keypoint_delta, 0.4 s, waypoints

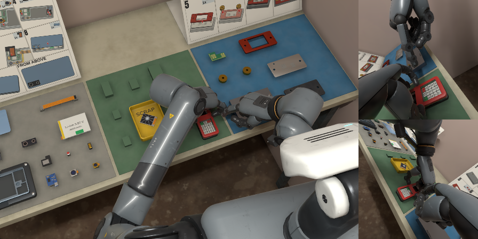R 202 1013 541, -1 100 1, -75 -1 66, 0, tips 35 77 94, 30 110 121, 6 40 65, -13 38 59. L 94 1067 592, 0 100 1, -87 0 -49, 25, tips 17 -18 108, 27 -75 109, 6 -45 64, -14 -43 57. Base. Camera 1087, 2 88 48, 100 -2 0

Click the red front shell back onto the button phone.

R500500500t500500500i500500500m500500500r500500500 L494508503524500502497498487t501494499i500506498m500500500r500500500 B500500500
